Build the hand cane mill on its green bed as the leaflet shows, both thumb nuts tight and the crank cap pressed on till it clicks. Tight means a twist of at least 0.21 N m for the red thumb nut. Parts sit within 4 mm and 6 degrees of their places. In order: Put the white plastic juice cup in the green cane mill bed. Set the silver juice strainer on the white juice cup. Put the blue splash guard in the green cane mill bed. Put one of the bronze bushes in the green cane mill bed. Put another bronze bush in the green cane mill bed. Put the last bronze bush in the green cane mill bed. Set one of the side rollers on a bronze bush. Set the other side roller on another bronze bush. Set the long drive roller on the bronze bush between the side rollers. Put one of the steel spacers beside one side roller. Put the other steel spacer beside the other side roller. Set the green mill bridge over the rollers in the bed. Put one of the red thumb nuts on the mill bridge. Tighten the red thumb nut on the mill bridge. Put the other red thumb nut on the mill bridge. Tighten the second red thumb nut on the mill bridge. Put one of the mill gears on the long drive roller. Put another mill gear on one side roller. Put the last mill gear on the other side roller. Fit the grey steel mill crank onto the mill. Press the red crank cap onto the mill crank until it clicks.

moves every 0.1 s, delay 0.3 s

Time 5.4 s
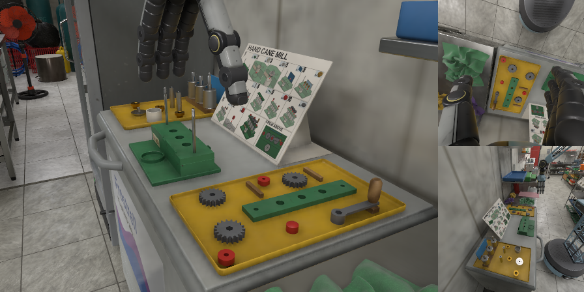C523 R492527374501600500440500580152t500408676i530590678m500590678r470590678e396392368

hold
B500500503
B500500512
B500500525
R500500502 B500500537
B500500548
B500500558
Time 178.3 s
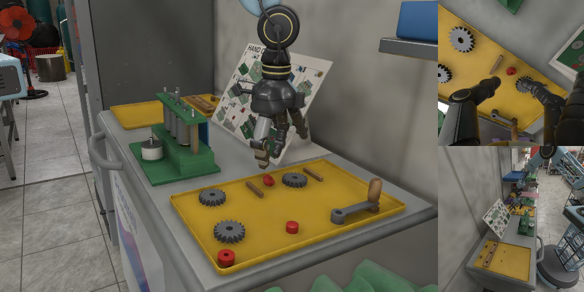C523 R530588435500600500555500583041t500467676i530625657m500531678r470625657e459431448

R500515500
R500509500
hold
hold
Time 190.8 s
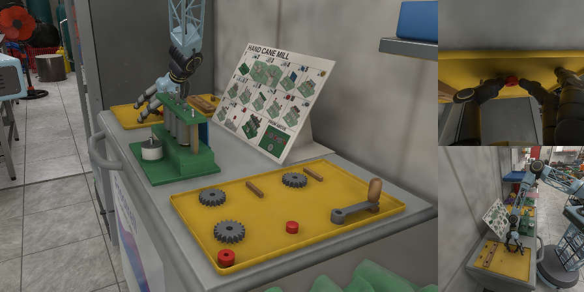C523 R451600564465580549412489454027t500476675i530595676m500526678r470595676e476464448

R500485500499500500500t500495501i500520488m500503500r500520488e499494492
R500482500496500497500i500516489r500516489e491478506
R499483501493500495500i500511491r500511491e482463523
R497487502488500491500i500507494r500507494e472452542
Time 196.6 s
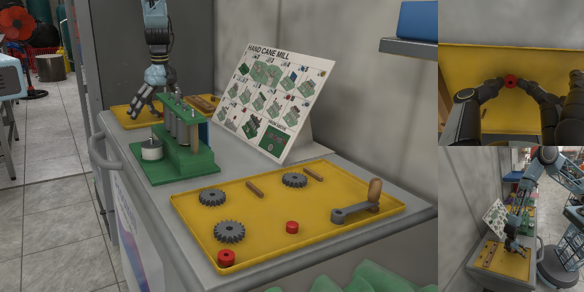C523 R450601565501600500410501457022t500475675i530614665m500521677r470614665e446440495

R501476496i500492505m500475489r500492505
R502474490i500492505r500492505
R505469478i500491504r500491504
R506465464
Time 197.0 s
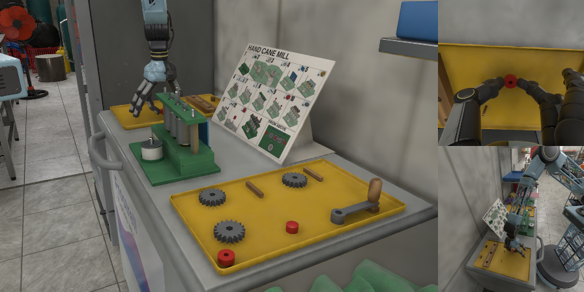C523 R450595564501600500410501457022t500476675i530604671m500521678r470604671e446436492

R508462455i500495502r500495502
R509463452
R510464450
R509465449
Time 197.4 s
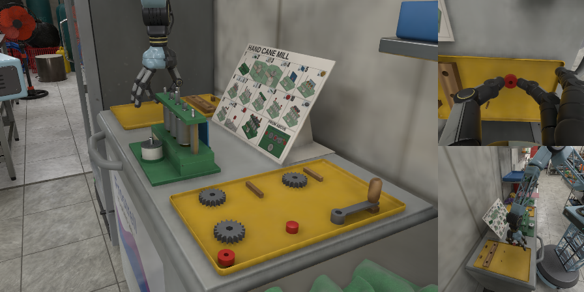C523 R452581551501600500410501457022t500476675i530595675m500521678r470595675e442423477

R509465448
R510467448
R509471451
R508477455
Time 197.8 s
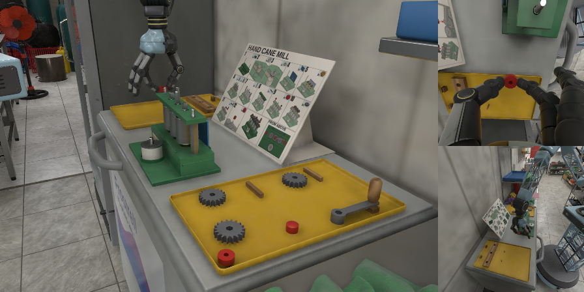C523 R456566530501600500410501457022t500476675i530594676m500521678r470594676e435409457

R506487467
R505497479
R502502491
R501501497
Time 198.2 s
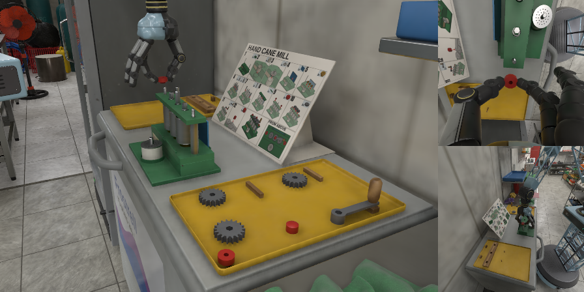C523 R459556513501600500410501457022t500476675i530594676m500521678r470594676e428402443

hold
hold
hold
hold
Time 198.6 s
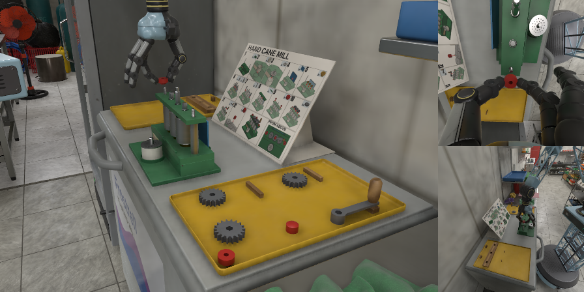C523 R460556509500600500410500457022t500476675i530594676m500521678r470594676e427400440

hold
R503502494
R506503488
R505504490
R501504496
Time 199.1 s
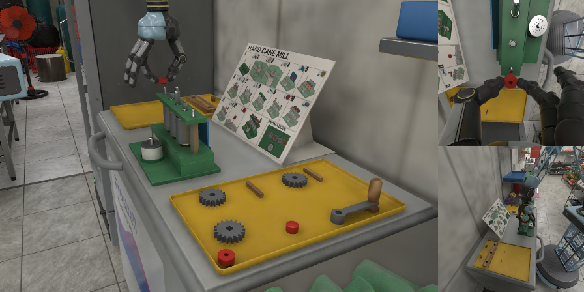C523 R460557508501600500410500457022t500476675i530594676m500521678r470594676e427401439

R499505500
R500505501
hold
hold
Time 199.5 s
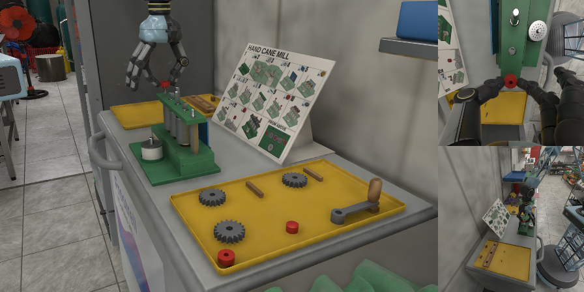C523 R461558506500600500410500457022t500476675i530594676m500521678r470594676e428401438

hold
R500504499m500473488
R500507499t500517494m500472488
R500508500m500472487
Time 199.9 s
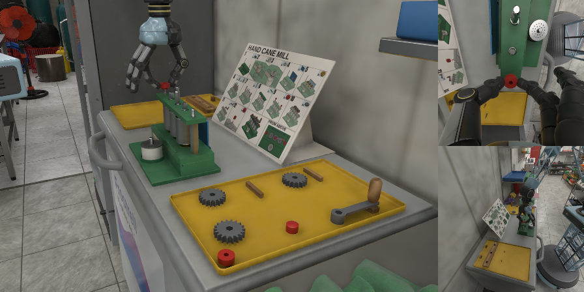C523 R461559506500600500410500457022t500476675i530594676m500521678r470594676e428402439

R500506500500502500500
R500504500500512500500
R500501501500525500500
R500500500500538500500
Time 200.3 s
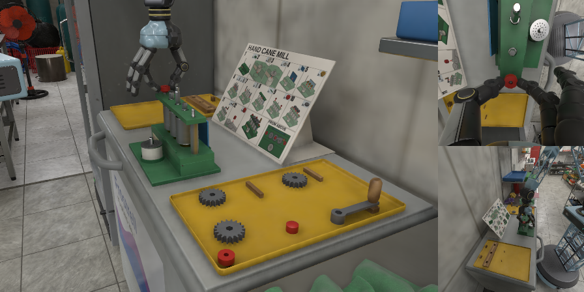C523 R461562505500600500409500458022t500476675i530594676m500521677r470594676e430403440

R500501500500547500500
R500501500500551500500
R500500500499552500500
R500500500499552500500
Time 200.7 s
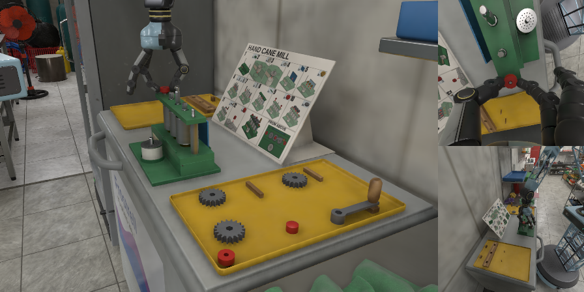C523 R461562506500600500400500508021t500476675i530594676m500520677r470594676e426401446

R500501500499552500500
R499500500500552500500
R499500500500551500500
R499501500499551500500
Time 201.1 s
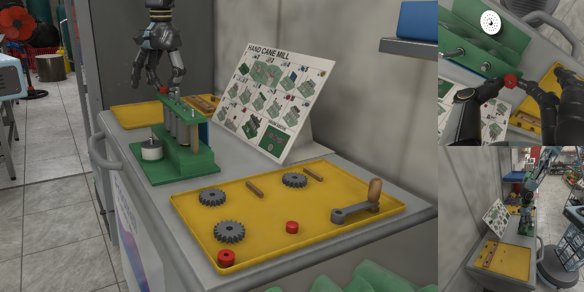C523 R462562506500600500433500575021t500475675i530594676m500520677r470594676e421398454

R498500501499552500500
R498500501499552500500
R498500501500551500500
R498500501500551500500
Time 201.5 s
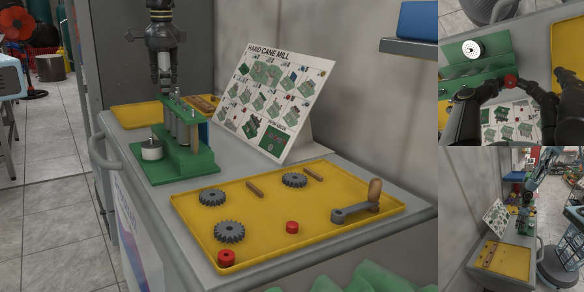C523 R462562505500600500504500600022t500475675i530594676m500520677r470594676e416397461

R498500501499552500500
R498500501499552500500t500519493m500473489
R498500502499551500500
R498500502500551499500
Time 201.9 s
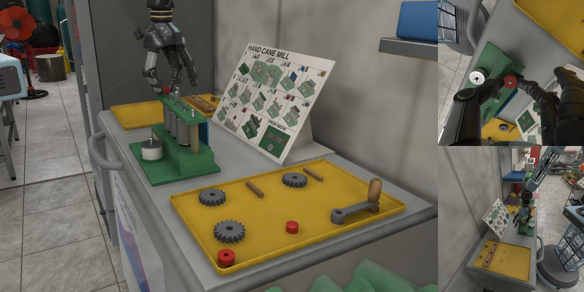C523 R462562505500600500572500570022t500475676i530594676m500520677r470594676e411396468

R498500502500552499500
R498500502500552500500
R499501502500549500500
R499500502499540500500
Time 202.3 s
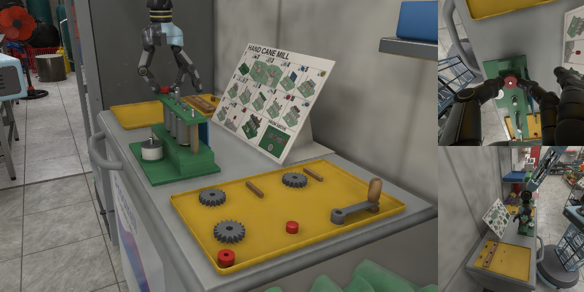C523 R462562505500600500600500501022t500476675i530594676m500521677r470594676e406396475

R499500502500530500500
R500501502500516500500
R500500502500505500500
hold
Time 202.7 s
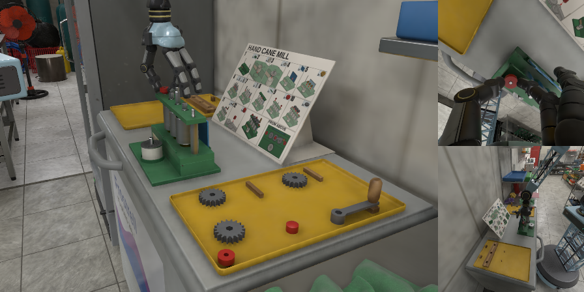C523 R462562505500600500585500448022t500476675i530594676m500521678r470594676e402397480

hold
Rt500509497m500485495
Rt500501500m500499500
Rt500499500m500501500
R500501502500500501500
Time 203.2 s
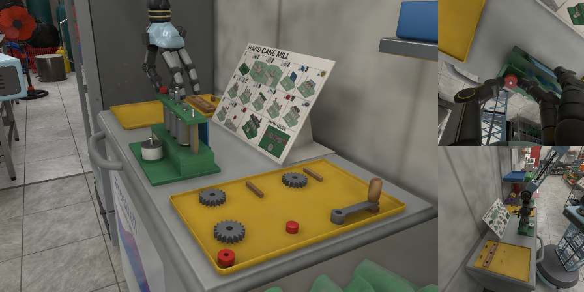C523 R462562505501600500580499440023t500476676i530594676m500522678r470594676e401397482

Rt500499500
R500500500500497500500t500499500m500500499
R500499500500486500500t500495500i500502499m500504500r500502499
R501499500500473500500t500492500i500515492m500507500r500515492
R501499500501460500500t500494500i500520489r500520489
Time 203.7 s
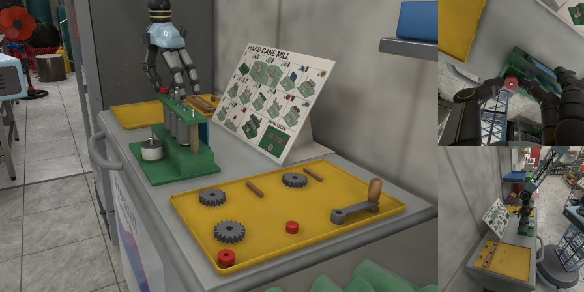C523 R462562505500600500580500440026t500474676i530594676m500524678r470594676e401397482

R501499500501451500500t500497500i500517490m500503500r500517490
R500499500500447501500i500514491r500514490
R500499501500448501500i500511491r500511491
R500500501500449500500i500508493r500508493
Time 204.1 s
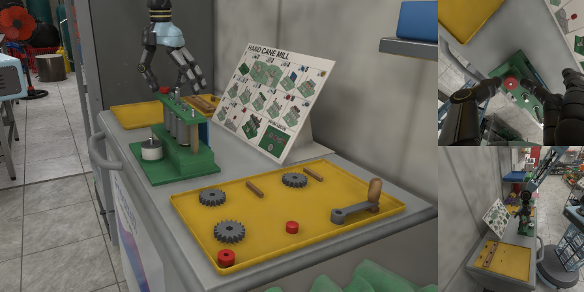C523 R462562505500600500600500490039t500468676i530612666m500530678r470612666e405396476

R500500500501448500500r500505496
R499500500501448501500
R500500500500449501500i500501499
R500500500500449500500e513501481
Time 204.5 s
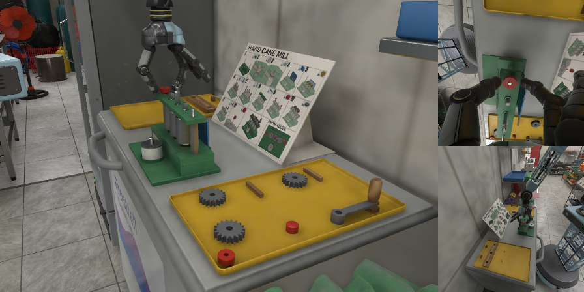C523 R462562506500600500578500563039t500468676i530623658m500530678r470623658e409396469

R499500500501449500500
R499499499501448501500
R500500500500448501500
R500500501500449500500
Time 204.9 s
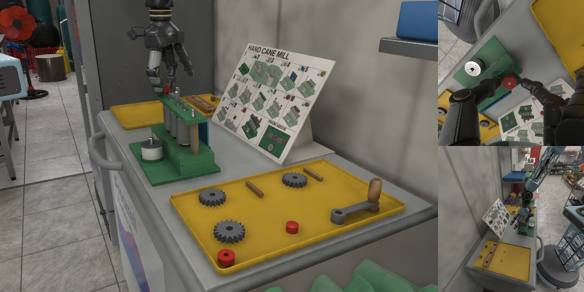C523 R462562506500600500513500599039t500468676i530624657m500530678r470625657e415397462

R500500500501449500500
R499500499501449500500
R499500499500449500500
R500500500500449500500
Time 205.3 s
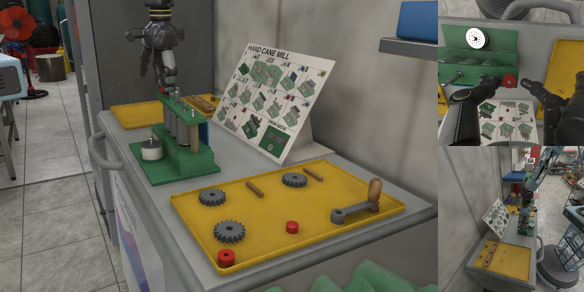C523 R461562506500600500440500580039t500468676i530624657m500530678r470625657e420398454

R500501499500448501500
R500502498500448501500
R500502499501452500500
R500501501501461500500
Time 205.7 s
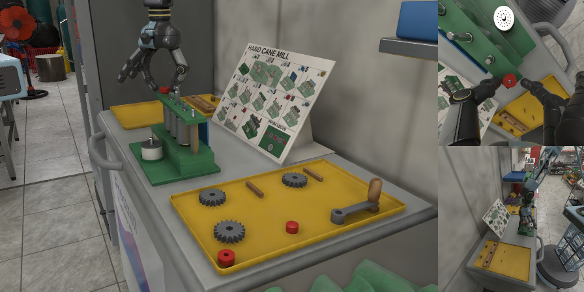C523 R461562506500600499401500516039t500468676i530624657m500530678r470625657e425400446

R500500500500474500500
R500500500500489500500
hold
hold
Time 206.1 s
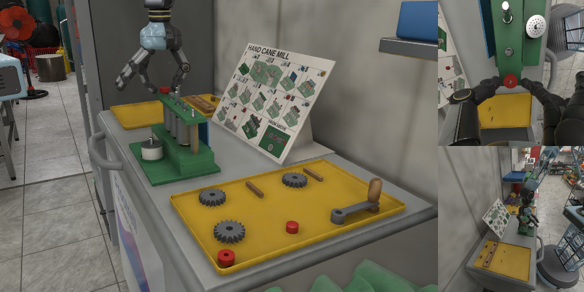C523 R461562505500600500409500459039t500468676i530624657m500530678r470625657e430403440

R500500500500500500500
hold
hold
Rt500503500m500497500
Rt500507500m500493500
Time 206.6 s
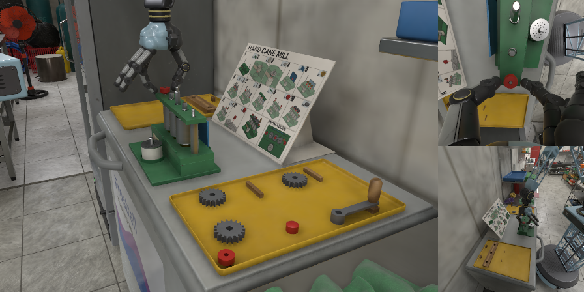C523 R461562505500600500410500457039t500468676i530624657m500530678r470625657e431403440

Rt500510500m500490500
R500500500500502500500t500511500m500489500
R500500500500513500500t500501499m500498499
R499501500500525500500t500507497i500497503m500488495r500495504
R499501500500538500500t500514494i500495505m500478490r500493506
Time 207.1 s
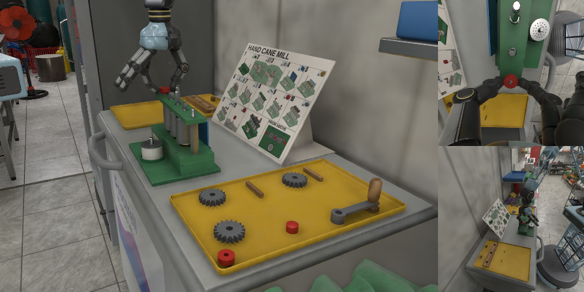C523 R461562505500600500409500458025t500474676i530624657m500523679r470625657e430403440

R500500500500547500500t500518493i500492506m500475489r500492506
R500499500500551500500i500492506r500492506
R499499500499551500500t500519493i500492506m500474489r500492506
R499499500499551500500i500492505r500492505
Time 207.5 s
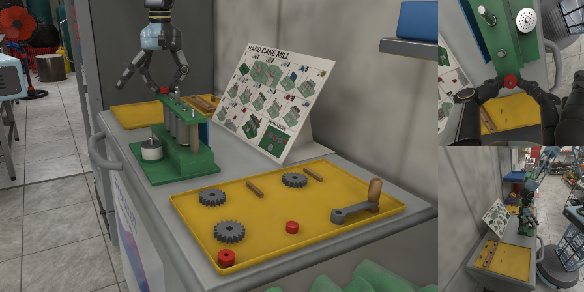C523 R461563506500600500400500509022t500475675i530619661m500520677r470618662e426401446

R499499500500551500500i500492505r500492505
R499499500500552500500i500492505r500492505
R499499500499552500500i500492505r500492505
R498499501499551500500i500492505r500492504
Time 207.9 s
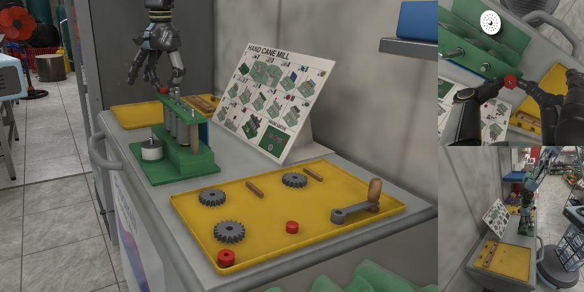C523 R462563506500600500434500575021t500475675i530609668m500520677r470608669e421398454

R498499501500551500500i500491504r500492504
R498499501500551500500
R498499501499552500500i500495502r500496502
R498499502499552500500
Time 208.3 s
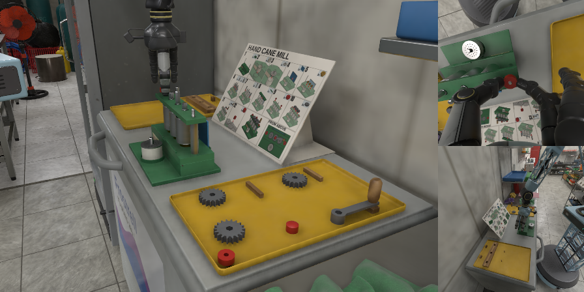C523 R462563506500600500494500600021t500475676i530601673m500520677r470600674e417397460

R498499502500551500500
R499499502500551500500
R499499502499551500500
R499499502499551500500
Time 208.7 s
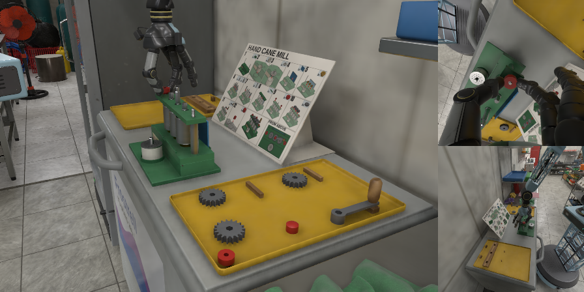C523 R462563505500600500572500570022t500475676i530595676m500520677r470595676e411397468

R499499502500551499500
R499499502500551499500
R499499502500550500500
R500499502500541500500
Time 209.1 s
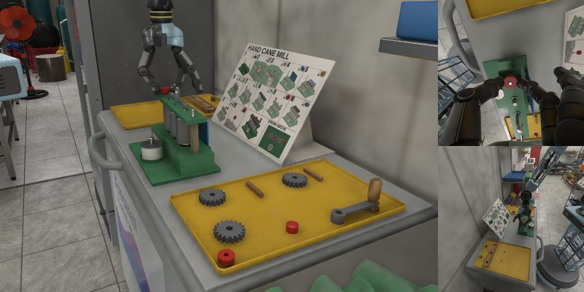C523 R462563505500600500600500501021t500475675i530594676m500520677r470595676e406397475

R500499502500530500500
R500499502499516500500
hold
R501499502500500500500
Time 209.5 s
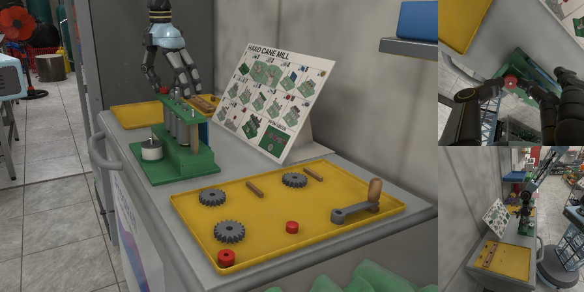C523 R462563505500600500583500444021t500476675i530594676m500520677r470595676e402397481

hold
Rt500514495m500480492
Rt500505499m500493498
Rt500499500m500500501
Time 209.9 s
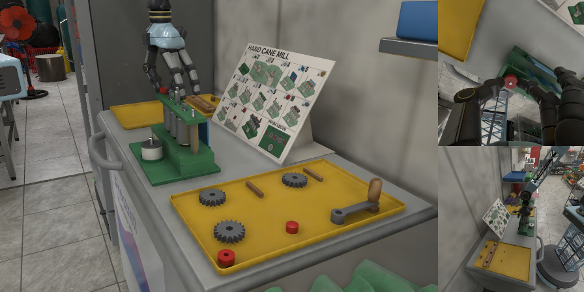C523 R462563505500600500579500439022t500476675i530594676m500521677r470595676e402398482

Rm500501500
Rt500499499
Rm500500499
R500500500500497500500t500497500i500502499m500502500r500502499
R500499500500486500500t500493500i500511494m500507499r500511494
R500498500500473500500i500517491m500507500r500519489
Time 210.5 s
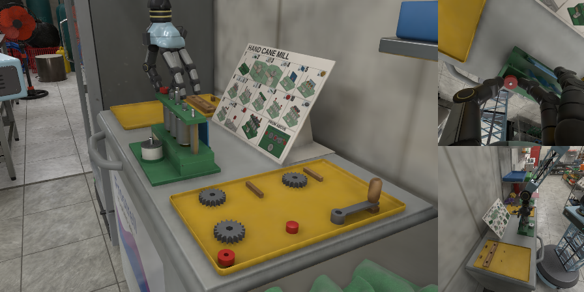C523 R462562505500600500580500440026t500474676i530594676m500523678r470595676e402397482

R500498500500460500500t500497500i500521487m500505500r500520488
R500499500500451501500i500517489r500517488
R500500501501448501500i500512491r500511492
R500500501501448501500i500507494r500507494
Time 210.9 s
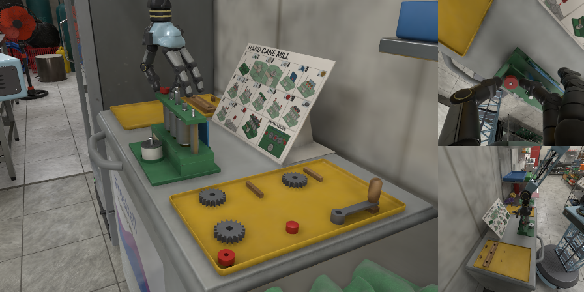C523 R462562505500600500593499463038t500468675i530608669m500529678r470609669e403397478

R500499500501448500500
R500499500500448500500i500503498
R500500500500449500500r500503497
R500501500500449501500r500503497
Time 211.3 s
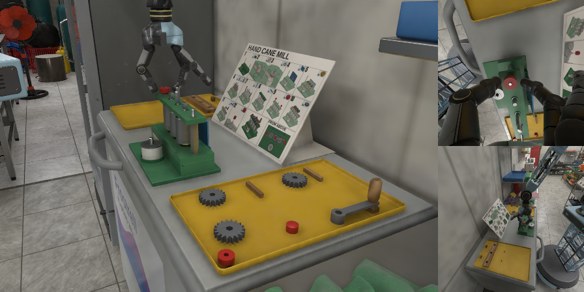C523 R462562506500600500592500538039t500468675i530622658m500530678r470623659e408396471

R499500500501449501500r500503497
R499500500501449500500
R499500500501448500500r500503497
R499500500500448500500r500503497
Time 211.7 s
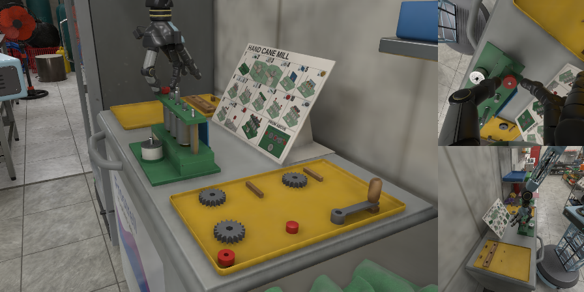C523 R462562506500600500540500592039t500468675i530625657m500530678r470619662e413397464

R500500499500449500500r500503497
R500500499500449501500
R500500500500449501500r500505496
R500500500501448500500r500506495
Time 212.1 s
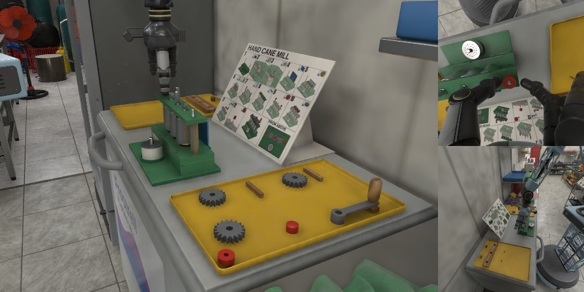C523 R461562506500600500465500594039t500468675i530625657m500530678r470616664e418397457

R500500499501448500500r500505496
R499500499500448500500r500505496
R500501500500448500500r500505496
R500502500500452500500r500505496
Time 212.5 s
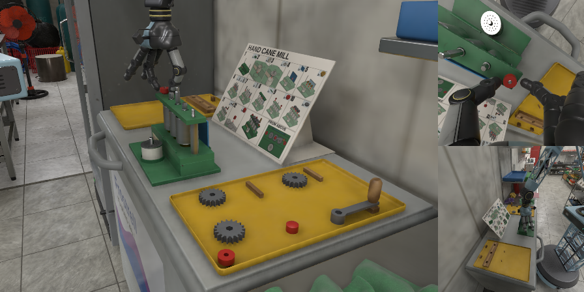C523 R461562506500600500410500543039t500468675i530625657m500530678r470618663e423399449

R500501499501462501500
R500501500501475501500e511507485
R501500500500488500500r500502498
hold
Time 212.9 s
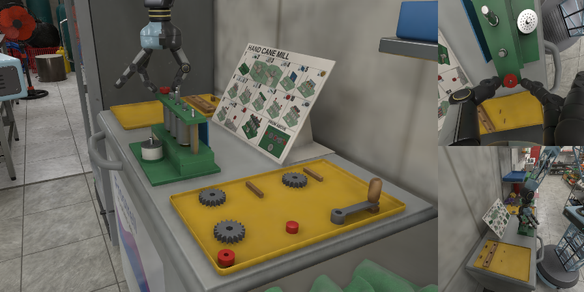C523 R461562505500600500404500472039t500468675i530625657m500530678r470624658e429402442

hold
hold
Rt500502500m500498500r500502498
Rt500506500m500494500
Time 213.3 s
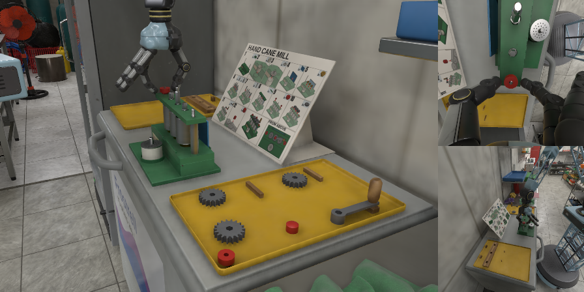C523 R461562505500600500410500457039t500468675i530625657m500530678r470623659e430403440

R499500500t500509500m500491500
R499500500500502500500t500511500m500489500
R500500500500513500500t500501500m500499500r500502498
R500501500500526500500t500506497i500497502m500490496r500500499
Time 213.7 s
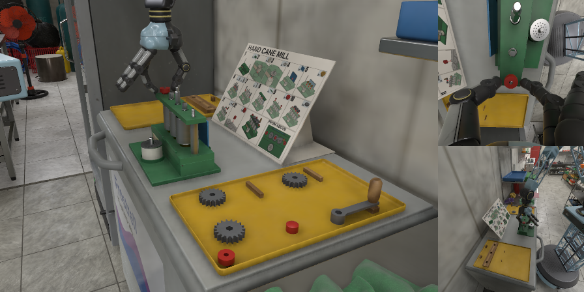C523 R461562505500600500410500457032t500471675i530625657m500527678r470622659e430403440

R499501500500538500500t500513494i500494505m500479490r500497503
R499500500500547500500t500517493i500493506m500474489r500494505
R499499500500551500500i500492506m500476490r500493505
R499499500499552500500t500518494i500492506m500475490r500492506
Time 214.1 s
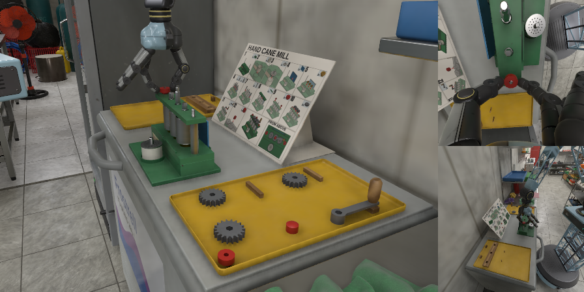C523 R461563506500600500402500482024t500474675i530622659m500522677r470620661e428402444

R499499500499552500500i500492506m500476490r500494505
R499499500499552500500i500492505r500493504
R499499500500551500500t500519493i500492505r500497502
R499499500500551500500i500492505
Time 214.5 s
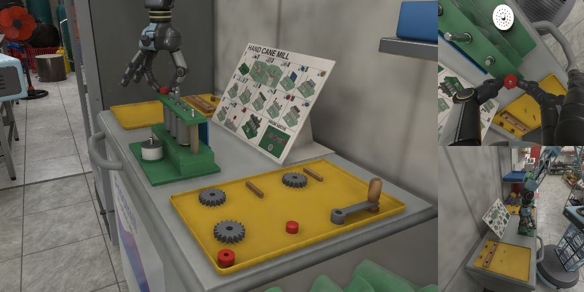C523 R462563506500600500416500553022t500475675i530613666m500520677r470612668e422399452

R498499501500552500500i500492504
R498499501499552500500
R498499501499551500500
R499499501499551500500i500495502
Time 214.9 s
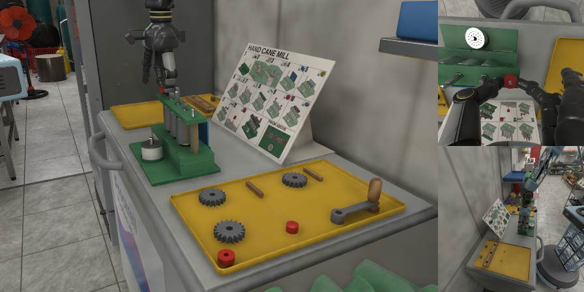C523 R462563505500600501476500597022t500475675i530604672m500520677r470605672e417397460

R499499502500552500500
R498499502500552500500
R499499502500552500500
R499499502499552500500
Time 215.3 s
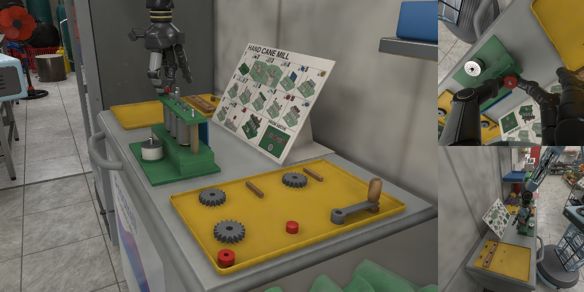C523 R462563505500600500549500587022t500475675i530597675m500520677r470606672e412397467

R499499502499551500500
R499499502499551499500
R499499502500551499500
R500499502500550500500
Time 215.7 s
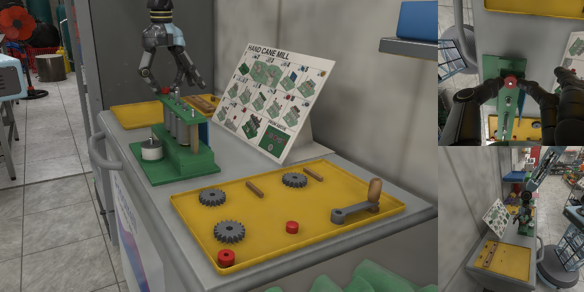C523 R462563505500600500596500528022t500475675i530595676m500520677r470606672e407397474

R500499502500541500500
R500499502500530500500
R500499502500516500500
R501499502
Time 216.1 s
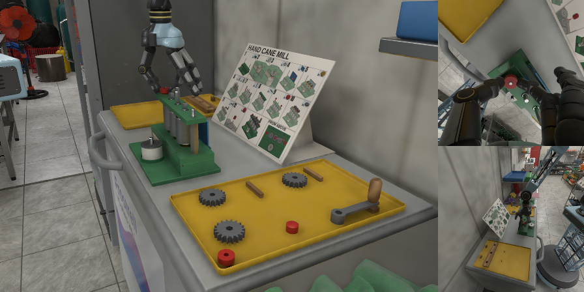C523 R462563505500600500590500457022t500475675i530595676m500521677r470606672e403397480

R501499502500500500500
hold
Rt500513495m500481493r500502499
Rt500505499m500493498r500501500
